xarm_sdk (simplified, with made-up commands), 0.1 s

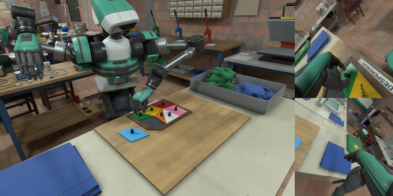R 410 -377 314, 0 0 -100, 100 0 0, 96, tips 15 -12 123, 21 106 124, 4 106 125, -13 107 122, -28 104 102. L 415 5 42, 4 -2 -100, -7 100 -3, 13, tips 15 -27 124, 15 -67 125, 6 -42 71, -10 -40 63, -21 -39 58. Camera 1166 -251 511, -83 33 -44, 38 92 -3
right.set_servo_cartesian([410.1, -376.6, 314.3, -180.0, 0.0, 90.0])
right.set_gripper_position(850)
right.move_thumb(14.9, -12.0, 123.1)
right.move_index(21.1, 105.6, 124.2)
right.move_middle(3.9, 106.3, 125.3)
right.move_ring(-12.5, 106.7, 121.6)
right.move_little(-28.2, 104.4, 102.2)
left.set_servo_cartesian([415.0, 5.1, 42.4, -178.4, 2.1, -176.0])
left.set_gripper_position(117)
left.move_thumb(15.2, -26.5, 124.2)
left.move_index(15.4, -67.0, 125.4)
left.move_middle(6.4, -42.4, 71.3)
left.move_ring(-10.0, -39.9, 62.9)
left.move_little(-21.3, -38.9, 57.7)

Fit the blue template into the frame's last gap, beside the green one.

right.set_servo_cartesian([409.9, -376.6, 314.3, -180.0, 0.0, 90.0])
left.set_servo_cartesian([416.4, 3.4, 61.9, -178.5, 2.1, -176.2])
left.set_gripper_position(122)
left.move_thumb(15.2, -26.3, 124.2)
left.move_index(15.2, -66.7, 125.4)
left.move_middle(6.0, -43.0, 73.1)
left.move_ring(-10.0, -39.9, 64.9)
left.move_little(-20.9, -38.7, 59.0)
